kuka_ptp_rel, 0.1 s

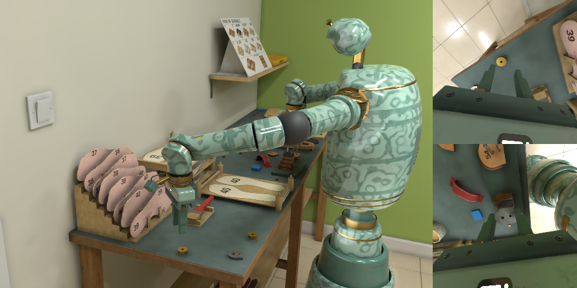R joints 78 31 -75 137 128 -132 -119, 307 -94 131, 4 2 -100, -100 -1 -4, 39. L joints 108 76 -118 59 128 -90 53, 423 657 85, 1 0 -100, 72 -70 1, 39. Torso joints 333. Base. Camera -67 1599 645, 36 -88 -30, -92 -39 2

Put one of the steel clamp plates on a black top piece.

R: PTP_REL {A1 -0.68, A2 -0.30, A3 -0.30, A4 -0.12, A5 -1.01, A6 -0.06, A7 0.01}
R: GRIP(29.0)
L: PTP_REL {A1 -0.07, A2 -0.05, A3 0.00, A4 -0.13, A5 0.07, A6 0.03, A7 -0.10}
